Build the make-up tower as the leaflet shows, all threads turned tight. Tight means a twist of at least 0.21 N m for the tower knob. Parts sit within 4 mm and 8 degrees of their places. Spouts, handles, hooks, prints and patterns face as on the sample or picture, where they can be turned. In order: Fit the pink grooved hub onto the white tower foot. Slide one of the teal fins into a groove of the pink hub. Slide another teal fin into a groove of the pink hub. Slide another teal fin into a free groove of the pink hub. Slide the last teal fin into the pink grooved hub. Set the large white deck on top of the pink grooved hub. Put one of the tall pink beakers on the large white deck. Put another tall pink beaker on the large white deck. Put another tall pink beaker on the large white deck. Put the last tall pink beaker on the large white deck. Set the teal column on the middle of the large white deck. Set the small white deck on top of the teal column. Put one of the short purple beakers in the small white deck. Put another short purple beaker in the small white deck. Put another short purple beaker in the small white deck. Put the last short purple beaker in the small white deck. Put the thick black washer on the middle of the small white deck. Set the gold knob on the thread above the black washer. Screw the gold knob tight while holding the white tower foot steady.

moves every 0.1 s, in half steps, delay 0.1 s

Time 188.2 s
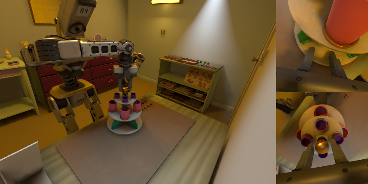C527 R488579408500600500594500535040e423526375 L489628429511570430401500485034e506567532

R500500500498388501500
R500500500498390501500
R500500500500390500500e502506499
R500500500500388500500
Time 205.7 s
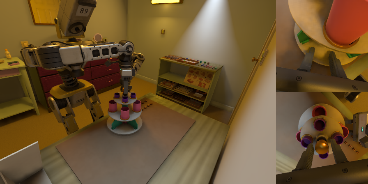C527 R488580408500600500471500596041e424531375 L489628429511570430401500485034e506567532

R502502499500392500500
R502500499499390498500e503504500
R501500502500390500500
R500500500500390500500
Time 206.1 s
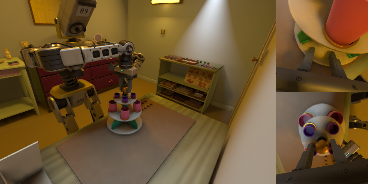C527 R488580408500600500410500544041e424533374 L489628429511570430401500485035e506567532

R500502500500390500500e499504498
R499500498500392500500
R500500500500392500500
R502502499500390500500
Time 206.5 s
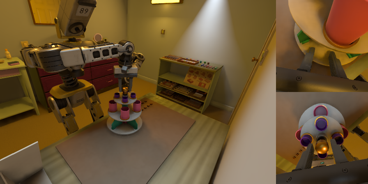C527 R488580409500600500406500465041e425534374 L489628429511570430401500485034e505567532

R502500499500390500500e500502500
R500500500500394500500
R500500500500408500500
R500502500500428500500
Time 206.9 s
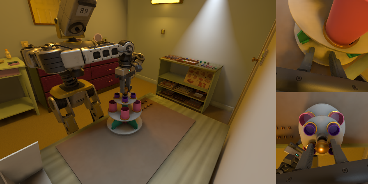C527 R488579408500600500461500408041e425535374 L489628429511570430401500485034e506567532

R500500500500460500500
hold
R502500499
R502500499500500500481
